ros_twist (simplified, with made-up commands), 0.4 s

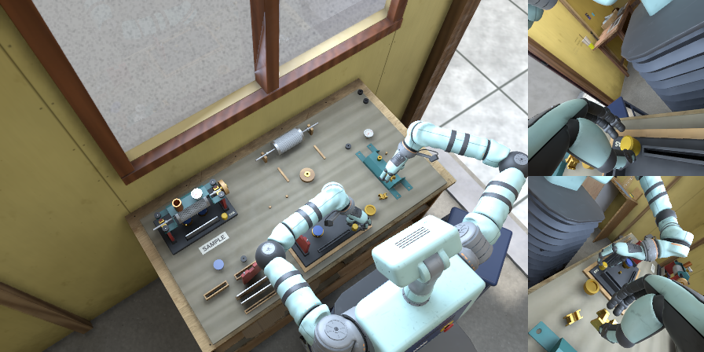R 411 -289 134, 0 0 -100, -3 100 0, 19, tips 13 24 104, 20 56 105, 6 56 104. L 351 -108 56, -3 0 -100, 73 68 -2, 26, tips 13 -20 105, 20 -58 106, 5 -59 105. Base. Camera 45 435 1609, 37 -22 -90, -55 -83 -3

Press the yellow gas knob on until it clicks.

right_twist: {linear: {x: 0.000, y: 0.000, z: 0.000}, angular: {x: 0.00, y: 0.00, z: 0.00}}
right_gripper: {position: 0.019}
right_thumb: {thumb_x: 0.000, thumb_y: 0.003, thumb_z: 0.000}
right_index: {index_x: 0.000, index_y: 0.000, index_z: 0.000}
right_middle: {middle_x: 0.000, middle_y: 0.000, middle_z: 0.000}
left_twist: {linear: {x: 0.002, y: 0.002, z: 0.011}, angular: {x: 0.00, y: 0.00, z: 0.00}}
left_gripper: {position: 0.026}
left_thumb: {thumb_x: 0.000, thumb_y: 0.000, thumb_z: 0.000}
left_index: {index_x: 0.000, index_y: 0.000, index_z: 0.000}
left_middle: {middle_x: 0.000, middle_y: 0.000, middle_z: 0.000}
cmd_vel: {linear: {x: 0.000, y: 0.000}, angular: {z: 0.000}}
